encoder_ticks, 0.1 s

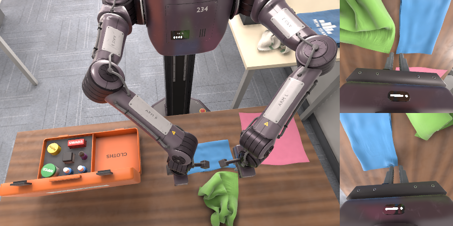R joints 92 12 -123 72 -61 16 62, 525 -87 40, -8 0 -100, 100 0 -8, 15. L joints 93 19 -124 74 -62 17 -124, 523 146 42, -12 0 -99, -99 1 12, 15. Torso joints 763. Base. Camera 770 -135 939, -50 5 -86, 12 99 -2
3097,2188,646,2869,1354,2226,2753,15,3108,2268,632,2890,1338,2243,633,15,763,0,0,2048

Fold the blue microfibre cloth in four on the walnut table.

3130,2211,659,2933,1351,2191,2785,15,3141,2313,647,2976,1349,2183,668,15,763,0,0,2048
